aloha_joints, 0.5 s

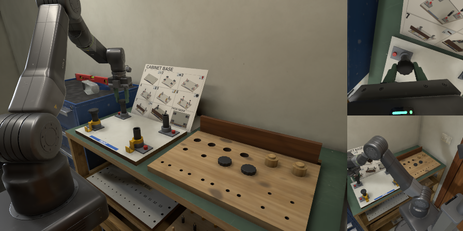R joints -38 49 66 0 65 14, 567 319 114, 0 0 -100, 41 -91 0, 44. Torso joints 493. Base. Camera -50 -575 443, 69 61 -37, 65 -76 -4
[-0.670, 0.847, 1.160, 0.002, 1.136, 0.252, 0.40, 0.493, 0.000, 0.000, 0.000]

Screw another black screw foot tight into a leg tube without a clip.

[-0.669, 0.849, 1.157, 0.004, 1.136, 1.350, 0.37, 0.493, 0.000, 0.000, 0.000]
